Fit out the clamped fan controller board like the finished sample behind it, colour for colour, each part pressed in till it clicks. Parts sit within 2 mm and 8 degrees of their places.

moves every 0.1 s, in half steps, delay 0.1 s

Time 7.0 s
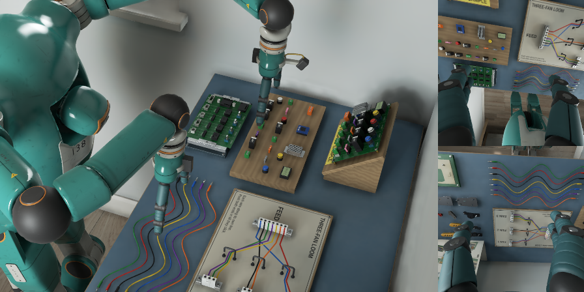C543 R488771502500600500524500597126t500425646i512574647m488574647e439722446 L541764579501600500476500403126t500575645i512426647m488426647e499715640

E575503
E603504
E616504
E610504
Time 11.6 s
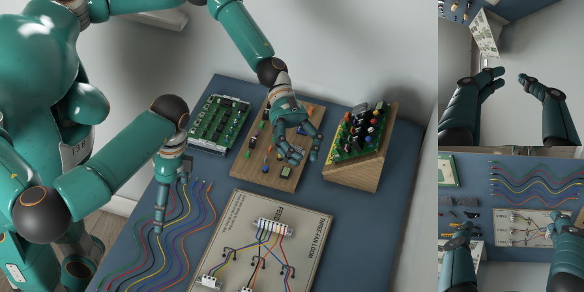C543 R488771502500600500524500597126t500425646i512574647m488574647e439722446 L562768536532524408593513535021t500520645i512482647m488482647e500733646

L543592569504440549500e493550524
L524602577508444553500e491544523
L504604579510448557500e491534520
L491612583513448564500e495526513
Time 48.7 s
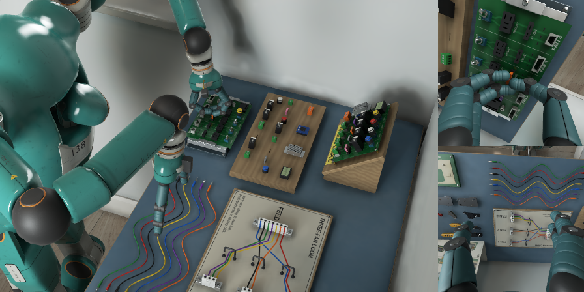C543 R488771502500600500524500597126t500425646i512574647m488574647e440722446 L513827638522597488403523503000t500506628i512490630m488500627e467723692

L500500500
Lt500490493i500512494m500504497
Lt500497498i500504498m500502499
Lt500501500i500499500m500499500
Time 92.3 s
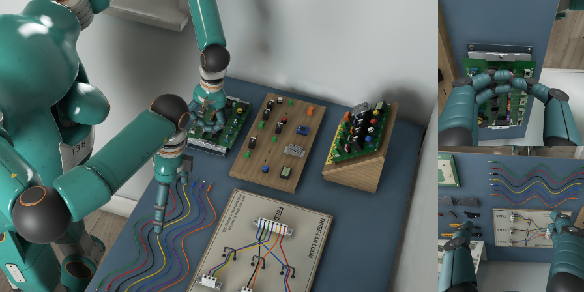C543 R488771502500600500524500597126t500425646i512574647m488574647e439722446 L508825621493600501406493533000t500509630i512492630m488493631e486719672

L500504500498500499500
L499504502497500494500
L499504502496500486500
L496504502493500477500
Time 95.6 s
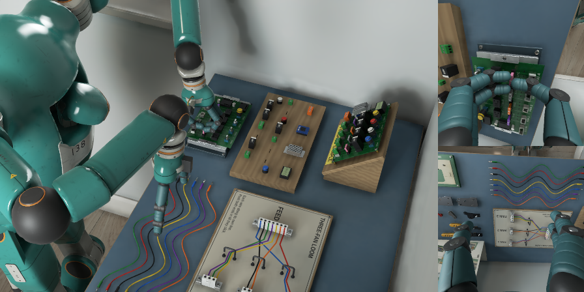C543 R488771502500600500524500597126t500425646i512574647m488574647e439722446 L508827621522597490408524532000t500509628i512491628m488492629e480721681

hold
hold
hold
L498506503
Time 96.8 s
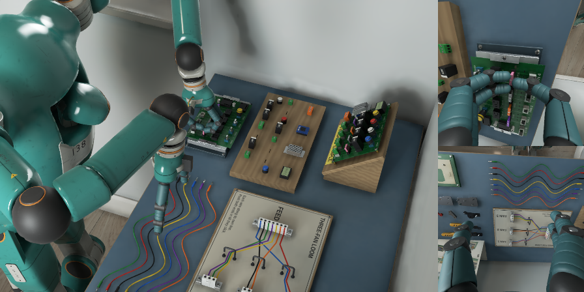C543 R488771502500600500524500597126t500425646i512574647m488574647e439722446 L508827621522597490408524532002t500511629i512491628m488492630e480721681

Li500499501m500496500
Li500499501
Lt500501500i500499501
Li500499501
hold
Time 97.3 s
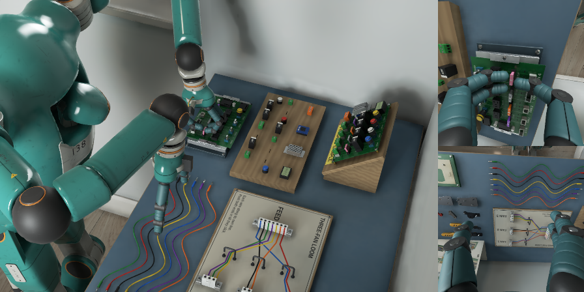C543 R488771502500600500524500597126t500425646i512574647m488574647e439722446 L508827621522597490408524532009t500513629i512488630m488487630e480721681

Lt500501501i500499501
hold
L500498500
L500490500
L500478500
L500464500
L500454500
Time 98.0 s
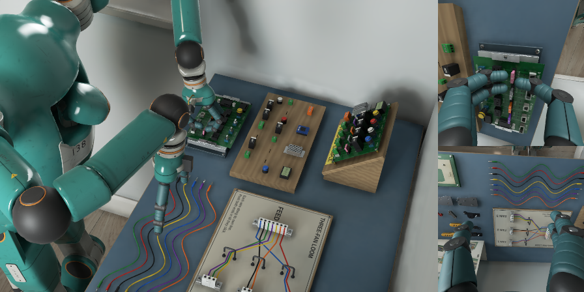C543 R488771502500600500524500597126t500425646i512574647m488574647e439722446 L508825621522597490408524532010t500514630i512487630m488487630e479720681

L497460501
L500472500
L500486500
hold
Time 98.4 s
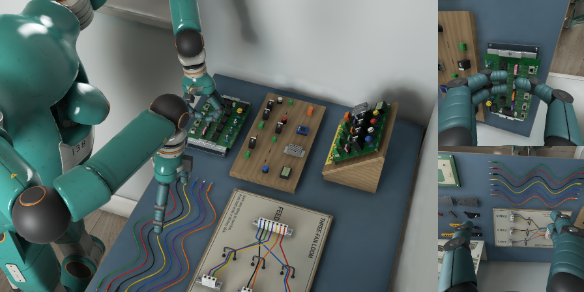C543 R488771502500600500524500597126t500425646i512574647m488574647e439722446 L508816621522597490408524532010t500514630i512487630m488487630e475716684

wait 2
Lt500502503i500497503m500497503
Lt500515512i500485512m500485512
Lt500536518i500463518m500463518
Lt500549514i500450514m500450514
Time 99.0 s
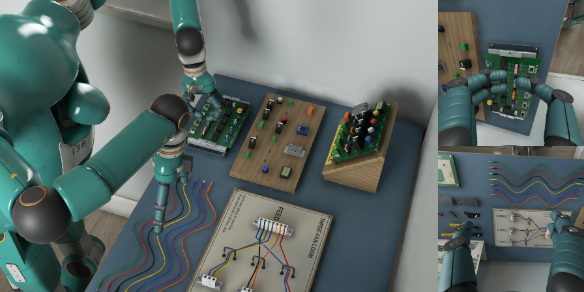C543 R488771502500600500524500597126t500425646i512574647m488574647e439722446 L508816621522597490408524532017t500518634i512483634m488483635e474716684

Lt500543505i500454505m500454505
Lt500528498m500472498
Lt500514497i500487497m500487497
hold
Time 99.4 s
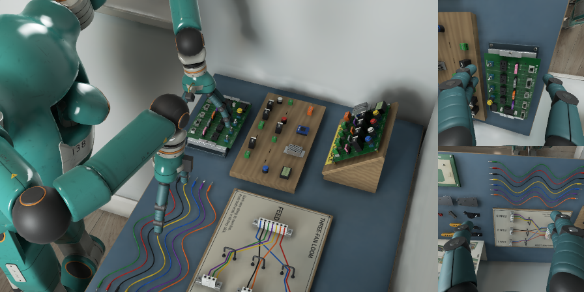C543 R488771502500600500524500597126t500425646i512574647m488574647e439722446 L508816621522597490408524532120t500569647i512431648m488431648e474716684

Lt500503499
hold
Lt500491500i500508500m500508500
L501498498500502500500t500488500i500512500m500512500
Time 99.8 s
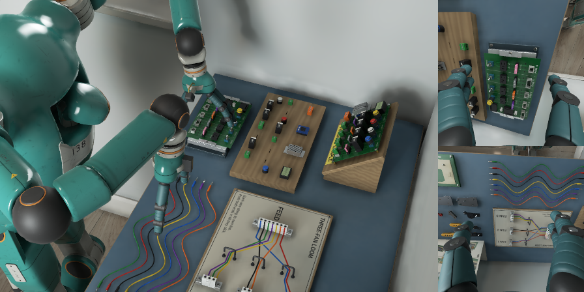C543 R488771502500600500524500597126t500425646i512574647m488574647e439722446 L508816621522597490408524532126t500575645i512426646m488427647e474716684

L504496498t500488500i500512500m500511500
L505496499499504502500t500492499i500511499m500510499
L505498496501508503500t500493500i500511500m500511500
L506498494501508503500t500494500i500512500m500511500
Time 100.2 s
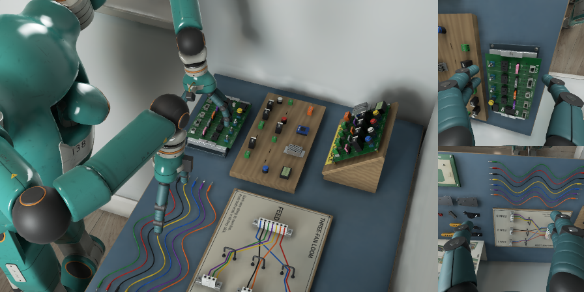C543 R488771502500600500524500597126t500425646i512574647m488574647e439722446 L509815621521597489409523533104t500562646i512440647m488440647e474716684

L509500493499508502500t500494500i500513500m500512500
L510500494499508502500t500493500i500512500m500511500
L510500494500508504500t500493500i500512500m500511500
L511500493501508503500t500492500i500512500m500512500
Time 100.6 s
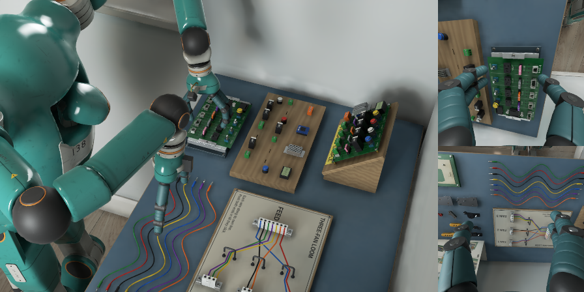C543 R488771502500600500524500597126t500425646i512574647m488574647e439722446 L510815619519598488411522539082t500554646i512455646m488454647e476715683

L512500491501508503500t500491500i500512500m500512500e512494484
L513502489499508502500t500491500i500512500m500512500e512492484
L516502489499508502500t500491500i500512500m500512500e513498487
L516504489501508503500t500489500i500512500m500512500
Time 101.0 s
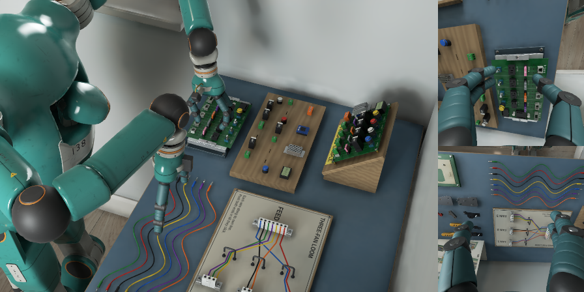C543 R488771502500600500524500597126t500425646i512574647m488574647e439721447 L513815617516598487413520544059t500544646i512468647m488467647e478714680

L517502487501508503500t500488500i500511500m500513500
L519500488499508502500t500488500i500505500m500506500
L519504488498508503500t500487500i500504500m500505500
L520504486498508503500t500487500
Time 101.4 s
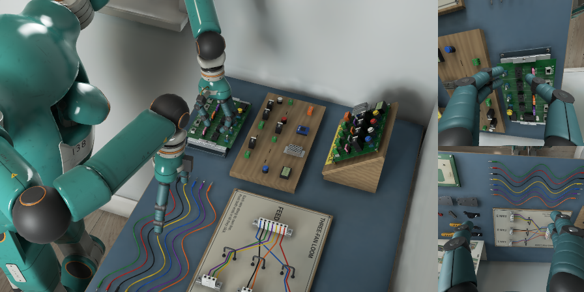C543 R488771502500600500524500597126t500425646i512574647m488574647e439722446 L517816614513598486415518550033t500531646i512481647m488480647e481715677

L521504484501510503500t500494498i500507498m500507498
L521506484501510503500t500497500i500501500m500501500
L522506483499508502500t500498500
L524506484499508502500
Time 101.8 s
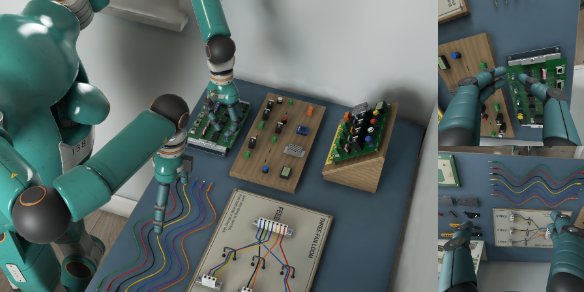C543 R488771502500600500524500597126t500425646i512574647m488574647e439722446 L521817611510598485419516556019t500521645i512485646m488485646e485716673

L523506485499510502500t500498500m500499500
L520506486498510503500
L519506483498510503500e514506480
L519506483499508502500e515504479
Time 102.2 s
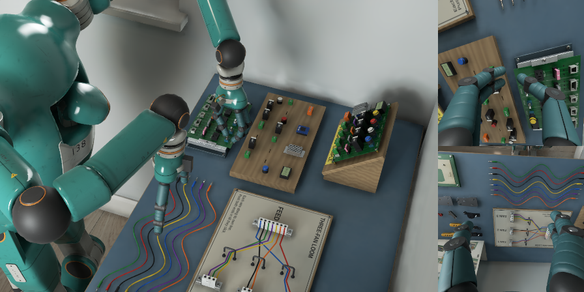C543 R488771502500600500524500597126t500425646i512574647m488574647e439722446 L526818608507598483422516561018t500519646i512483647m488483647e488719669

L518506485499508502500
L516506489499508502500
L518504490499508502500
L515506490499508502500
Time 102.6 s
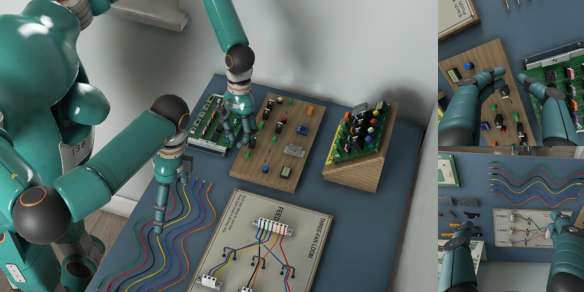C543 R488771502500600500524500597126t500425646i512574647m488574647e439722446 L530819604504598482426515566018t500519646i512483647m488483647e491720665

L513506489499508502500
L512506491499508502500
L511506493499508502500
L510506494497508501500
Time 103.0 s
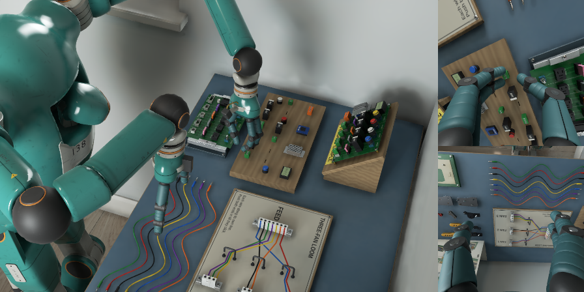C543 R488771502500600500524500597126t500425646i512574647m488574647e439722446 L533820602501598481430514570018t500519646i512483647m488483647e493723663

L509504493497506501500
L506506494499508502500
L506506497499508502500
L504506498499506502500
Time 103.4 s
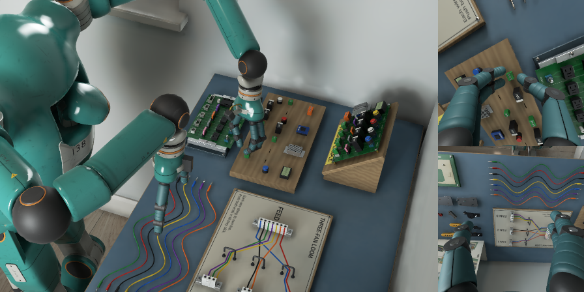C543 R488771502500600500524500597126t500425646i512574647m488574647e439722446 L534822601499598480434514574018t500519646i512483647m488483647e494725661

L504504498499504502500
hold
L500502500
L500502500
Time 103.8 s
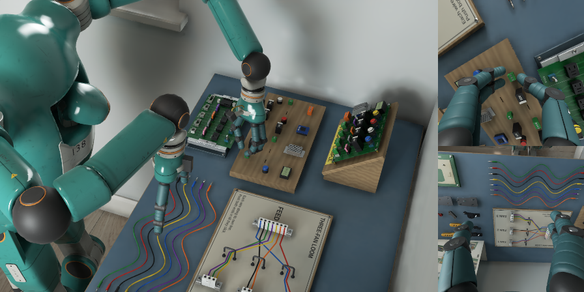C543 R488771502500600500524500597126t500425646i512574647m488574647e439722446 L535823600497598480436514576018t500519646i512483647m488483647e495727661

hold
hold
L500512500
L501524498500502500500
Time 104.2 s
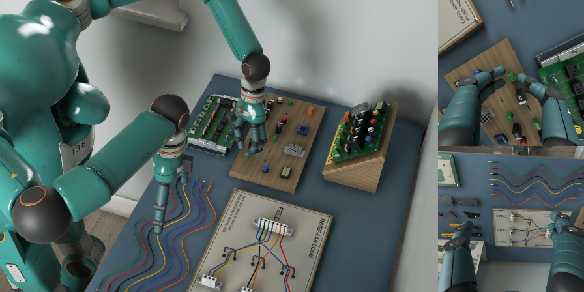C543 R488771502500600500524500597126t500425646i512574647m488574647e439722446 L535823600497598480436514576018t500519646i512483647m488483647e495727660

L501524498
L501514498501500498500t500496500i500504500m500504500
L500506500t500495500i500505500m500505500
Li500505500m500505500
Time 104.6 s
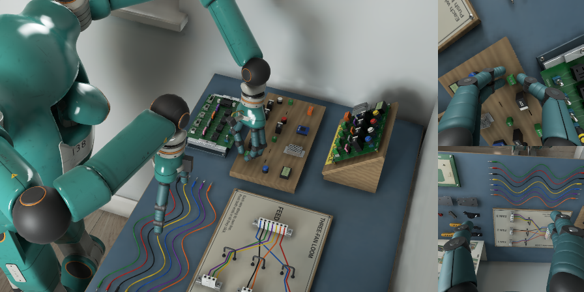C543 R488771502500600500524500597126t500425646i512574647m488574647e439722446 L535827600497598480437514576017t500518645i512484647m488483647e495729659

Lt500495500i500505500m500505500
Lt500496500i500505500m500505500
Lt500498500i500505500m500502500
Lt500501500i500505500m500500499
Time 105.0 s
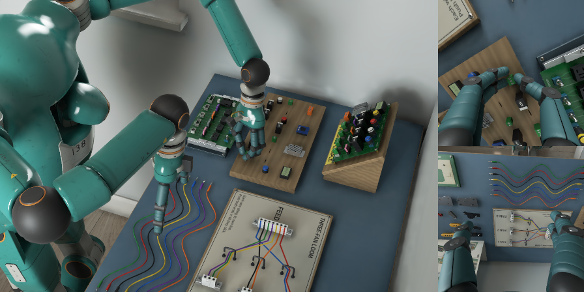C543 R488771502500600500524500597126t500425646i512574647m488574647e439722446 L535827600498598480437514576007t500513645i512490647m488488647e495729659

Lt500499500i500501500m500503499
Lt500496498i500502498m500505498
Lt500494498i500502498m500507498
L500494500
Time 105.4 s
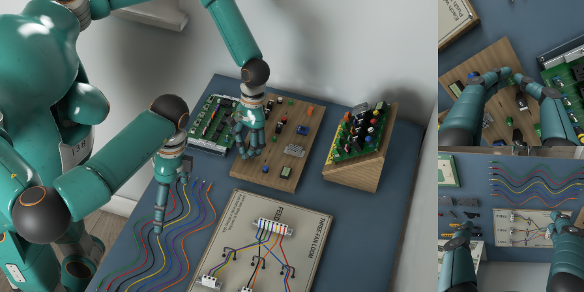C543 R488771502500600500524500597126t500425646i512574647m488574647e439722446 L535827600498598480437514576005t500513645i512493646m488488647e495729659

L499482502
L490474517t500494498i500501499m500507497e487476518
L479472536i500502499m500508497e478472533
L468474558t500497499i500500501m500506498e466474554
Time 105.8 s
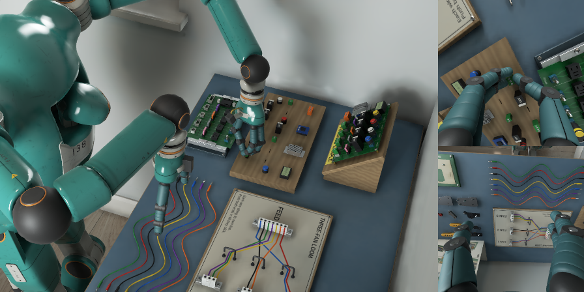C543 R488771502500600500524500597126t500425646i512574647m488574647e439722446 L534824602498598480437514576002t500511645i512495645m488488647e494727661

L458478575499500502500t500498499i500499501e456476567
L455480580
L450482584i500499500
L450484584m500505498
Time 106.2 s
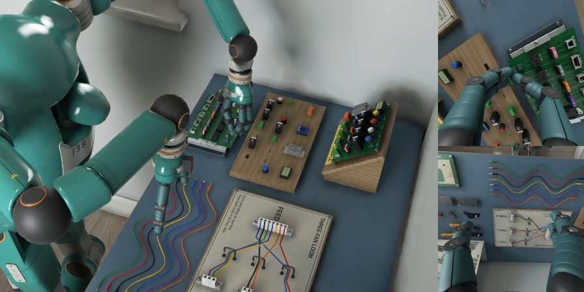C543 R488771502500600500524500597126t500425646i512574647m488574647e440722446 L526819617498598480437514576003t500512645i512495645m488489647e485721675

L450490584
L452496585
L454502582
L459512569
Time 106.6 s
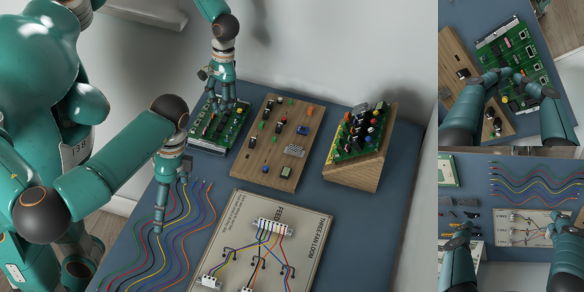C543 R488771502500600500524500597126t500425646i512574647m488574647e439722446 L515816635498598480437514576003t500512645i512494645m488489647e470719689

L467520555
L481522533
L491522515
L497514505
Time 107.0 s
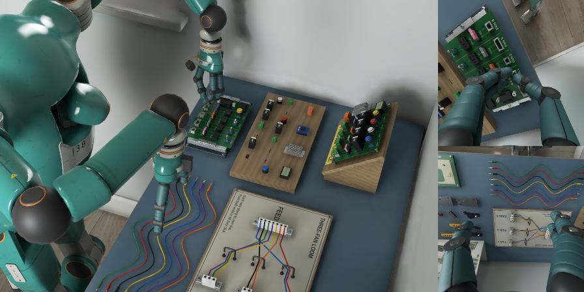C543 R488771502500600500524500597126t500425646i512574647m488574647e439722446 L508820647498598480437514576003t500512645i512494645m488489647e461720695

L499506502500498500500
hold
hold
L500502500502496497500
